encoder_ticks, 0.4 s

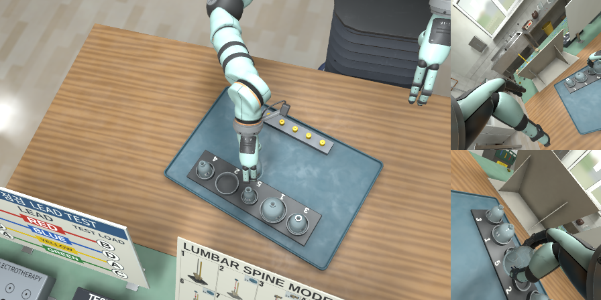R joints 46 44 -29 87 63 -82 52, 608 -260 107, 0 0 -100, 100 9 0, 41, tips 13 11 104, 20 64 106, 6 65 105. L joints 127 49 -86 100 116 -95 109, 495 24 415, 0 0 -100, -100 0 0, 81, tips 13 10 103, 18 -89 104, 3 -90 105. Torso joints 254. Camera 991 -110 1103, -37 -21 -90, -26 96 -11
2567,2553,1720,3039,2766,1120,2637,41,13,11,104,20,64,106,6,65,105,3491,2602,1071,3189,3372,962,3288,81,13,10,103,18,-89,104,3,-90,105,254

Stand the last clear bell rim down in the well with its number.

2566,2563,1740,2881,2782,1253,2452,25,13,26,102,19,58,105,6,57,103,3491,2602,1071,3189,3372,962,3288,81,13,10,103,18,-89,104,3,-90,105,254
